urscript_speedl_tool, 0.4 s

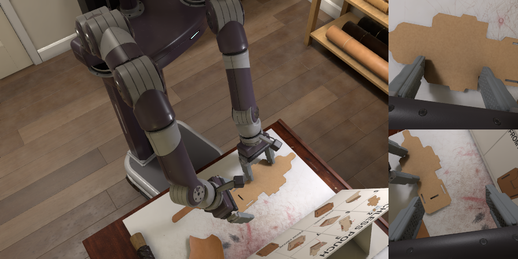R 48 982 453, 56 79 23, 37 1 -93, 94. L 126 1089 617, 22 94 -27, -78 0 -63, 83. Base. Camera 1880, -6 81 58, 100 8 0

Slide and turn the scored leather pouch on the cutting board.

speedl(in_tool([0.000, 0.000, 0.000, 0.00, 0.00, 0.00]), a=5) # right
rq_move(0) # right
speedl(in_tool([0.009, 0.048, 0.004, 0.24, -0.01, -0.66]), a=5) # left
rq_move(45) # left
set_base([0.000, 0.000, 0.000])
